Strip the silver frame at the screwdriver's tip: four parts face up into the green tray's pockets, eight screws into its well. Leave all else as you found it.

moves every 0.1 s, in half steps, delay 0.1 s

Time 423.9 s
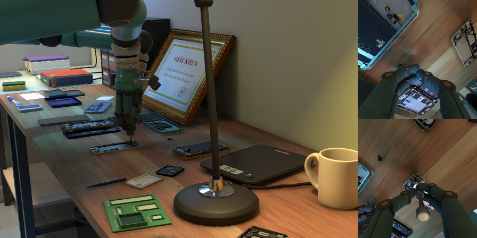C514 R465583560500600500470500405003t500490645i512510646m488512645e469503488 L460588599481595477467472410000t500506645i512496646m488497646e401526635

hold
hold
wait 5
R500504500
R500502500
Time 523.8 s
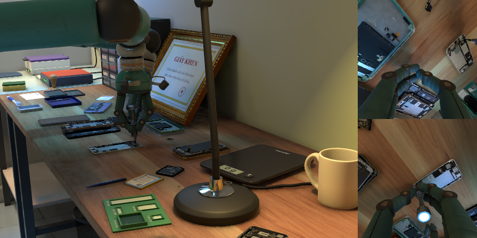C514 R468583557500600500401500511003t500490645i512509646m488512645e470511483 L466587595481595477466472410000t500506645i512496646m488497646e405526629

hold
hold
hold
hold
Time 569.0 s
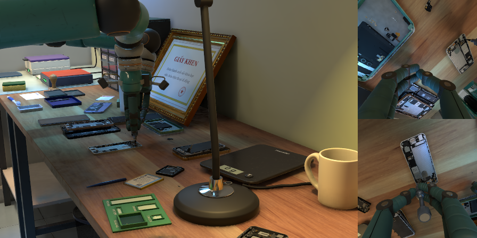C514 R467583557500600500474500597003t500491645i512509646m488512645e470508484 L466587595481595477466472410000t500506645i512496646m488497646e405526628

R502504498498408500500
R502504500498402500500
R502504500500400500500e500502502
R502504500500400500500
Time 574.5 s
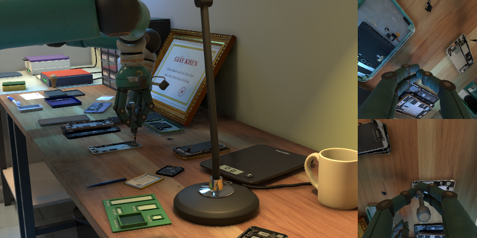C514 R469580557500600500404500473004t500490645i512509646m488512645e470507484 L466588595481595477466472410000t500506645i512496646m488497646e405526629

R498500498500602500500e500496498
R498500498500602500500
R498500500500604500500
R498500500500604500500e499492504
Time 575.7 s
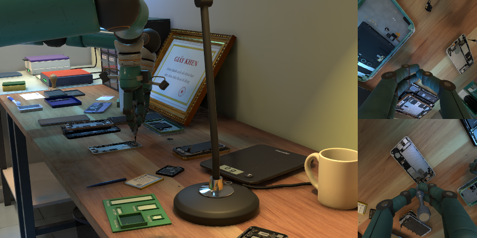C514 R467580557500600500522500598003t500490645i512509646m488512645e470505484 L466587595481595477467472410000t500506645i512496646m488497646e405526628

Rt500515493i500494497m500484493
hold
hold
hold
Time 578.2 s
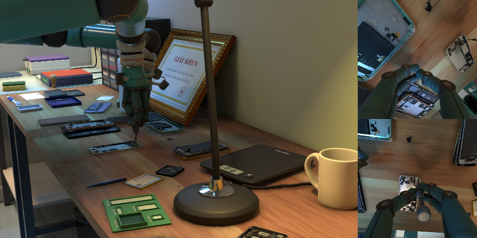C514 R468581558500600500555500416003t500490645i512509646m488512645e469501487 L466587595481595477466472410000t500506645i512496646m488497646e405526629

R500508500t500514493i500494497m500484493
R500506500
R500504500
R500504500
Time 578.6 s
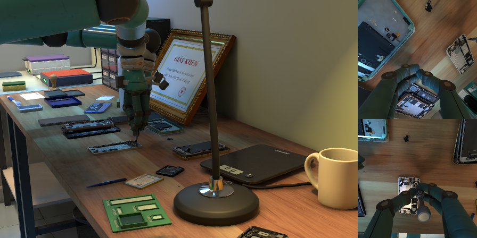C514 R468583558500600500554500416004t500490645i512510646m488512645e469502487 L466587595481595477467472410000t500506645i512496646m488497646e405526629

R500504500
hold
R500504500t500517492i500491497m500482492
Rt500519490i500490496m500481491
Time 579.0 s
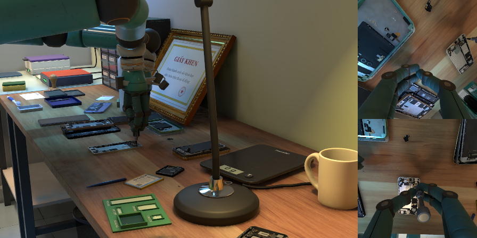C514 R468583558500600500554500416004t500490645i512510646m488512645e469502487 L466587595481595477467472410000t500506645i512496646m488497646e405526629

Rt500521489i500488495m500479490
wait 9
R500498500
R500494500
R500494500t500519490i500490496m500481491
Rt500514493i500494498m500484493
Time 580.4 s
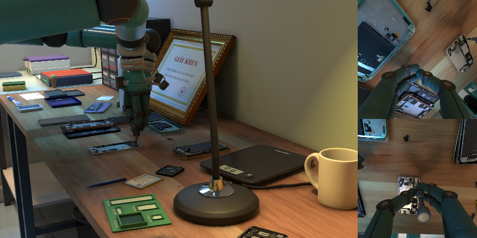C514 R468583558500600500554500416003t500490645i512509646m488512645e469502487 L466587595481595477467472410000t500506645i512496646m488497646e405526629

R498498500
hold
R498500498i500493497
R500504498
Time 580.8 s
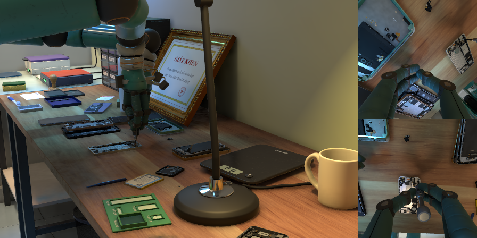C514 R468582558500600500554500416004t500490645i512510646m488513645e469502487 L466587595481595477466472410000t500506645i512496646m488497646e405526629

hold
R500504500
R500504502
R500504500
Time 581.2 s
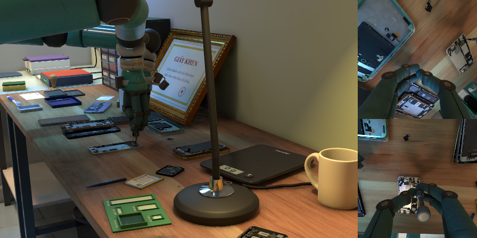C514 R468583558500600500554500416004t500490645i512510646m488512645e469502487 L466587595481595477467472410000t500506645i512496646m488497646e405526629

R500504500t500516492i500492497
Rt500518491i500491496m500482492
Rt500520489i500489495m500480490
Rt500521489i500488495m500479490
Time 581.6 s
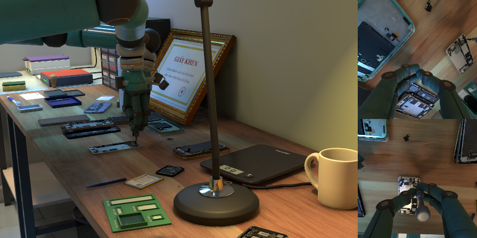C514 R468583558500600500554500416004t500490645i512510646m488512645e469502487 L466587595481595477467472410000t500506645i512496646m488497646e405526629

hold
hold
hold
hold
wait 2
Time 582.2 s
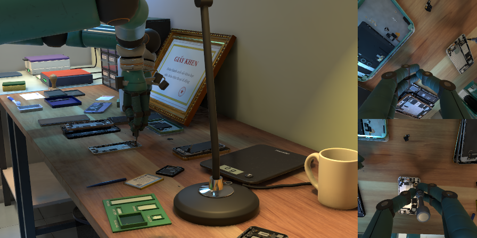C514 R468583558500600500554500416003t500490645i512509646m488512645e469502487 L466587595481595477466472410000t500506645i512496646m488497646e405526629

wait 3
R500500500
R500498500
hold
Rt500516492i500493497m500483492
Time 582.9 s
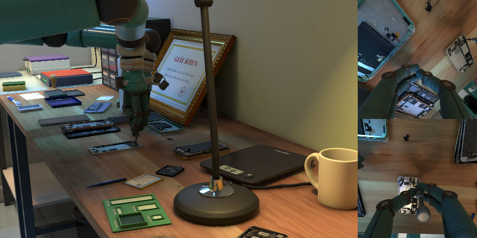C514 R468583558500600500554500416003t500490645i512509646m488512645e469502487 L466587595481595477467472410000t500506645i512496646m488497646e405526629

R498500500t500515493i500494498m500484493
R498502500
R500504500
R500504500
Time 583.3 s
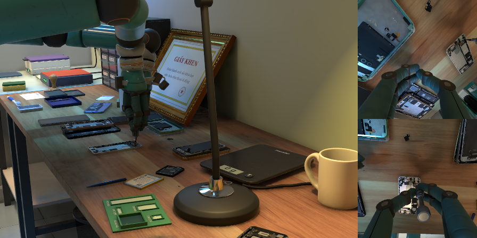C514 R468583558500600500554500416004t500490645i512510646m488512645e469502487 L466587595481595477466472410000t500506645i512496646m488497646e405526629

R500504500t500516492i500492497m500483493
Rt500518491i500490496m500482492
Rt500520489i500489495m500480491
Rt500521489i500488495
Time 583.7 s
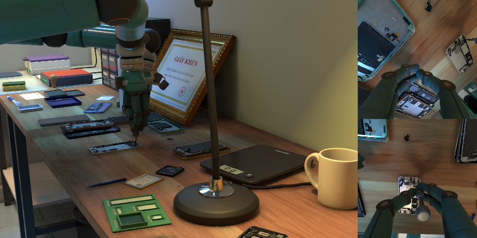C514 R468583558500600500554500416004t500490645i512509646m488512645e469502487 L466587595481595477467472410000t500506645i512496646m488497646e405526629

Rm500479490
hold
hold
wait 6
R500502500
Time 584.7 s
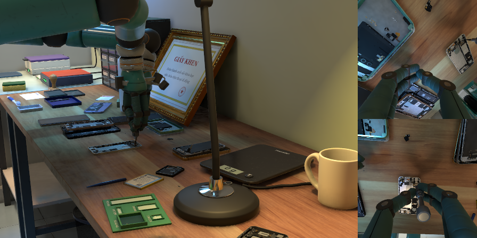C514 R468583558500600500554500416003t500490645i512509646m488512645e469502487 L466587595481595477466472410000t500506645i512496646m488497646e405526629

R500498500
hold
Rt500519490i500490496m500481491
R500502500t500514493i500494497m500484493
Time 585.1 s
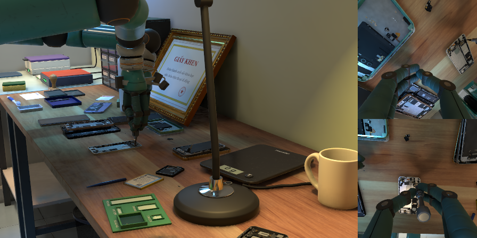C514 R468583558500600500554500416003t500490645i512509646m488512645e469502487 L466587595481595477467472410000t500506645i512496646m488497646e405526629

hold
R500504500
Rt500515493
R500504500t500516492i500492497m500483493
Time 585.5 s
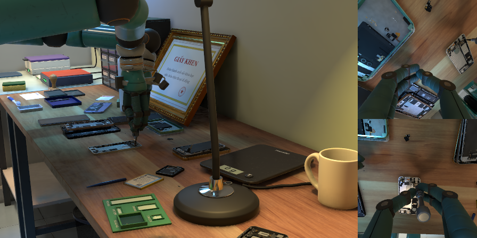C514 R468583558500600500554500416004t500490645i512510646m488512645e469502487 L466587595481595477466472410000t500506645i512496646m488497646e405526629

Rt500518491i500491497m500482492
Rt500520490i500489496m500480491
Rt500521489i500488495m500479490
hold
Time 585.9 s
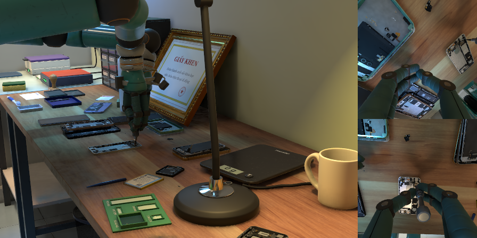C514 R468583558500600500554500416003t500490645i512509646m488512645e469502487 L466587595481595477467472410000t500506645i512496646m488497646e405526629

hold
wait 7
R500504500500468500500
R498504500500436500500e500502500
R498504498500412500500
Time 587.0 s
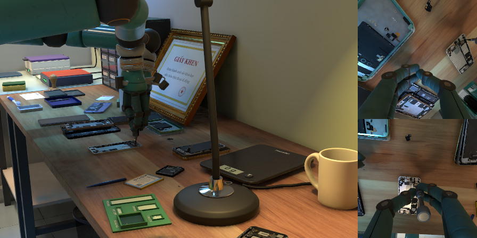C514 R468583558500600500561500421003t500491645i512509646m488512645e469503487 L466587595481595477466472410000t500506645i512496646m488497646e405526629

R498506498498398500500
R498506498498392500500t500519490i500490496m500481491e500504502
R498504498498390500500t500521489i500488495m500479490
R498504498500390500500
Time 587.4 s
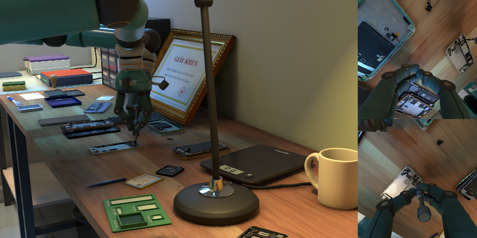C514 R467583558500600500599500490003t500490645i512509646m488512645e469503487 L466587595481595477467472410000t500506645i512496646m488497646e405526628

R497504496500392500500
R497504496498392500500e501506496
R497504496498390500500
R499504496500390500500e501504496
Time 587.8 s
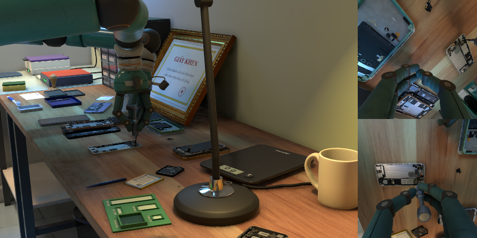C514 R467583558500600500583500556003t500491645i512509646m488512645e469505486 L466587595481595477466472410000t500506645i512496646m488497646e405526628

R501504496500392500500
R501504496498392500500
R501506496498398500500e500504500
R502506498500434500500
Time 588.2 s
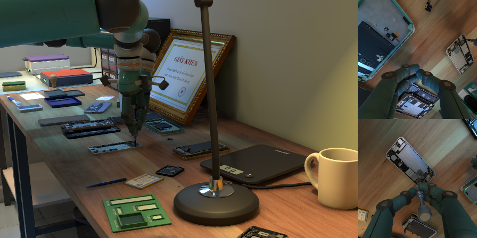C514 R467583557500600500508500600003t500491645i512509646m488512645e470506485 L466587595481595477466472410000t500506645i512496646m488497646e405526629

R500504500500474500500
hold
hold
hold
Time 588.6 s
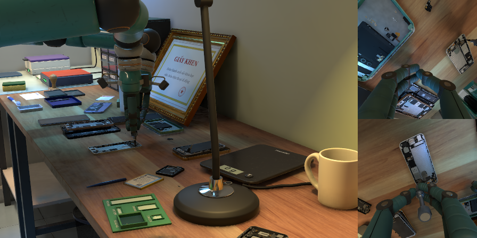C514 R467583557500600500488500599003t500491645i512509646m488512645e470506485 L466587595481595477467472410000t500506645i512496646m488497646e405526628

hold
hold
hold
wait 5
R500506500500496500500
